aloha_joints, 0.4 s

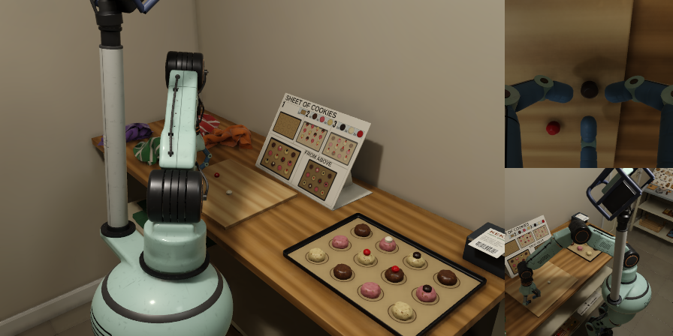R joints -56 47 79 -7 51 1, 320 497 36, -1 -1 -100, 51 86 -1, 37, tips 0 -26 133, 23 13 132, -23 13 132. Torso joints 289. Base. Camera -448 -835 797, 55 71 -44, 78 -62 -2
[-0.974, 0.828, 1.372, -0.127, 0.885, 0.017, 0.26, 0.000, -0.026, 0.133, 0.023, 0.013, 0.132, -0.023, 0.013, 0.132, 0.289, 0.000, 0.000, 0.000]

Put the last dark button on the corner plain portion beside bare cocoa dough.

[-0.972, 0.861, 1.377, -0.131, 0.846, 0.021, 0.16, 0.000, -0.020, 0.133, 0.016, 0.009, 0.132, -0.016, 0.010, 0.132, 0.289, 0.000, 0.000, 0.000]
